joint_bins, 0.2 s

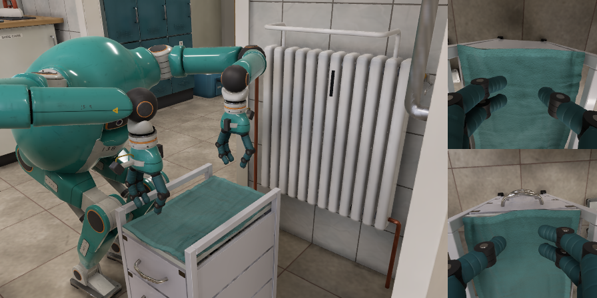R joints 134 91 -88 122 99 -82 -111, 499 -261 611, -1 -1 -100, -99 17 1, 35, tips 0 -27 145, 12 25 146, -12 26 146. L joints 130 51 -76 99 -86 91 67, 554 43 608, 0 0 -100, 99 -16 0, 35, tips 0 27 145, 12 -25 147, -12 -25 147. Torso joints 123. Camera 1044 -821 1076, -48 78 -40, 86 51 -2

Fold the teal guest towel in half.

127 127 128 128 127 129 128 72 128 128 128 128 128 128 128 128 128 127 128 128 128 127 127 128 71 128 128 128 128 128 128 128 128 128 128
